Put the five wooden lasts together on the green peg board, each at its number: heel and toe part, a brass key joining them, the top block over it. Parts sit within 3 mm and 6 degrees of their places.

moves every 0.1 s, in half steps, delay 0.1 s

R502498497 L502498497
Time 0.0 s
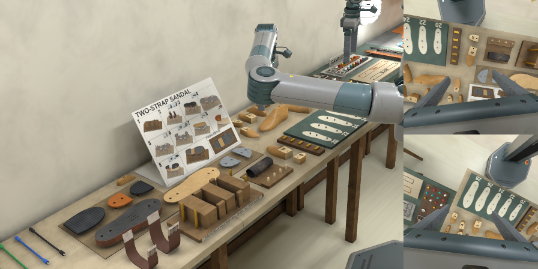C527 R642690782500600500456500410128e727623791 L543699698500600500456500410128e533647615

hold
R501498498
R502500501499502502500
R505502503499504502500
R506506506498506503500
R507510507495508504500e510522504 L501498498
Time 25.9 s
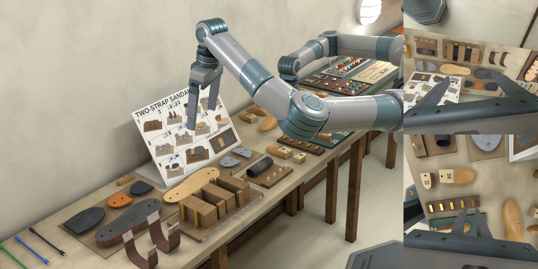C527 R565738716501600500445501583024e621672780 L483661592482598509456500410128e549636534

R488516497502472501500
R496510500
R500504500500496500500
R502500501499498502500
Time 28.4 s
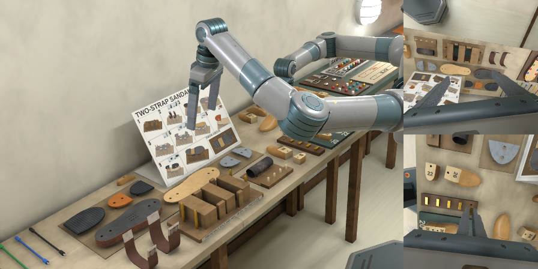C527 R562737715500600500426500567009e619673778 L483661592482598509456500410128e549636534

R540480499500450500500e515484514
R554490500500432500500e522490518
R569496498500416500500e531492526
R582498496498404499500
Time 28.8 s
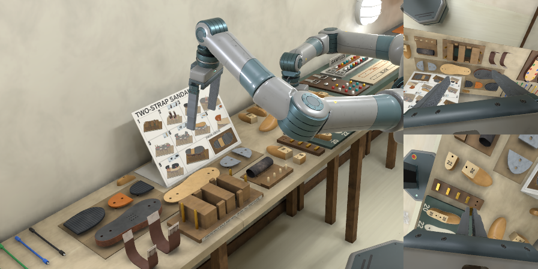C527 R569733715499600500408499540009e621669781 L483661593482598509456500410128e549636534

R594500497499398497500
R598498497499396497500
R595498498501398498500
R585498499500404500500
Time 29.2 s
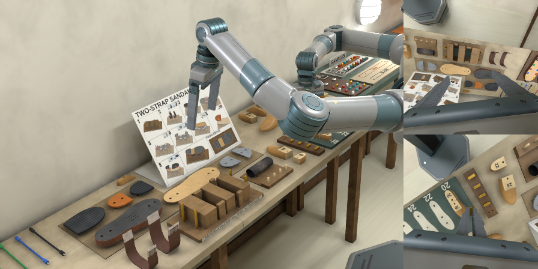C527 R584733714500600500402500480009e628668786 L483661592482598509456500410128e549636534

R569500498500416500500
R555502499499430497500e520498513
R539508498499450497500e514500508
R526512500501466498500
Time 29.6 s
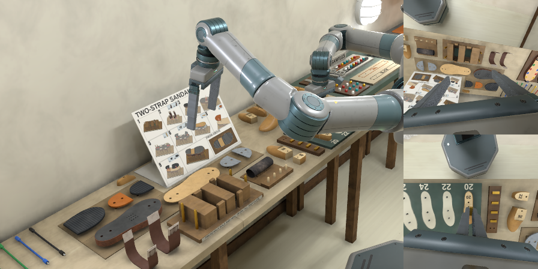C527 R596734714500600500424500435009e634669790 L483661592482598509456500410128e549636534

R514518499500482500500
R507522500
R504518500
R502514501
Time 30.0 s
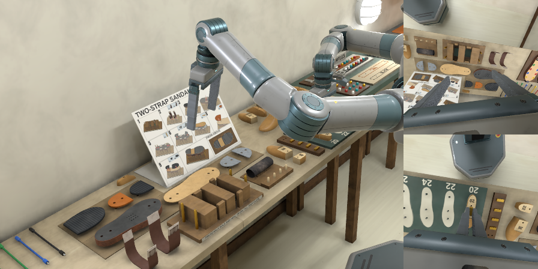C527 R598737714500600500432500427009e635670790 L483661592482598509456500410128e549636534

hold
hold
hold
R502504501
R502508501500502500500
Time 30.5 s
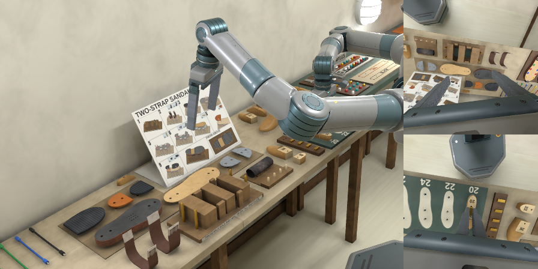C527 R598739714500600500432500427009e635671790 L483661592482598509456500410128e549636534

R502514501
R503516499
R503516499
R503514499
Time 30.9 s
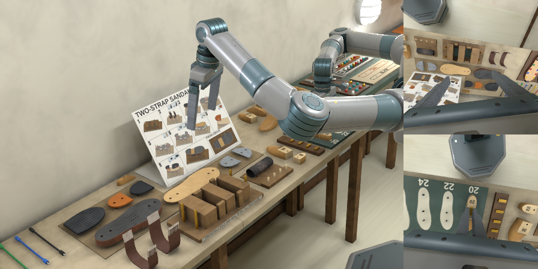C527 R598741714500600500431500428009e635673790 L483661592482598509456500410128e549636534

hold
hold
hold
R503502499500500500512
hold
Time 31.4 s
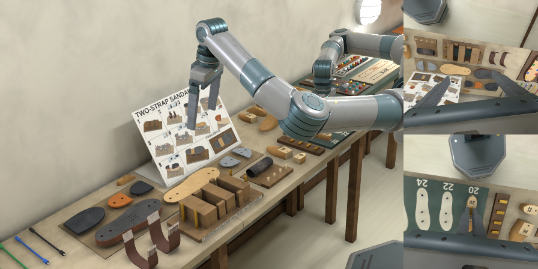C527 R598742714500600500431500428009e635674790 L483661592482598509456500410128e549636534

hold
R502498501
R502492501
R502484501
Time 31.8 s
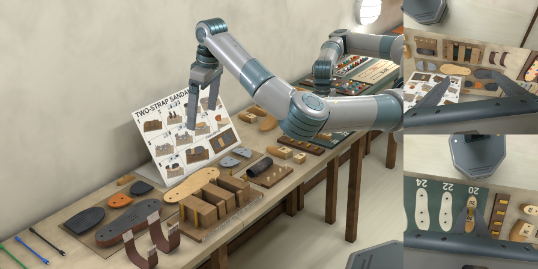C527 R598743714501600500431500428021e635674790 L483661592482598509456500410128e549636534

R502476501
R503472502
R504476500
R503484499
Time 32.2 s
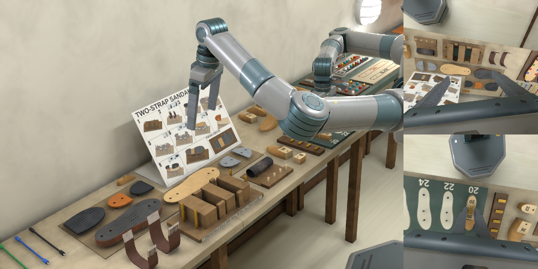C527 R598740714500600500431500428021e635672790 L483661592482598509456500410128e549636534

hold
hold
hold
R503498502
